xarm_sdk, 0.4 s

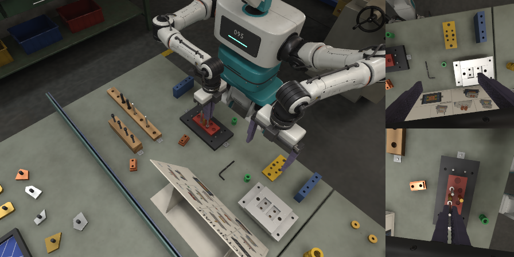R 386 90 119, 0 0 -100, -100 0 0, 7. L 435 393 261, 0 0 -100, 0 100 0, 128. Base. Camera 893 542 983, -39 -42 -82, -74 67 1
right.set_servo_cartesian([386.2, 90.0, 118.8, -179.8, 0.2, -89.7])
right.set_gripper_position(45)
left.set_servo_cartesian([434.7, 393.1, 261.3, 180.0, 0.0, -179.9])
left.set_gripper_position(850)
base.move(0.0, 0.0, 0.0)

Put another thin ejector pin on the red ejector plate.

right.set_servo_cartesian([386.3, 89.0, 113.4, -179.8, 0.3, -89.7])
right.set_gripper_position(0)
